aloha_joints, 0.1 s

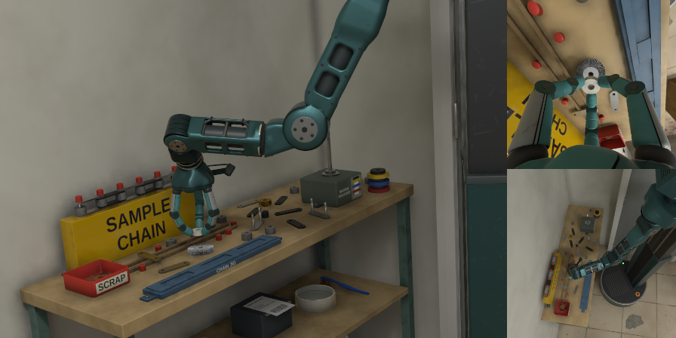R joints -3 22 75 -40 -93 -98, 512 -47 58, 0 0 -100, -13 99 0, 24, tips 0 -21 152, 17 10 152, -17 10 152. Torso joints 811. Base. Camera -13 1513 571, 23 -94 -23, -97 -22 -8
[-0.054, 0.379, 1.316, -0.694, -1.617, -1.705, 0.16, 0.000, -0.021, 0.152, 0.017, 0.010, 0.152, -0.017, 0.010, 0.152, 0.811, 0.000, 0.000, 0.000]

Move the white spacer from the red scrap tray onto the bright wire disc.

[-0.053, 0.380, 1.275, -0.693, -1.586, -1.681, 0.06, 0.000, -0.012, 0.148, 0.010, 0.003, 0.148, -0.010, 0.003, 0.148, 0.811, 0.000, 0.000, 0.000]
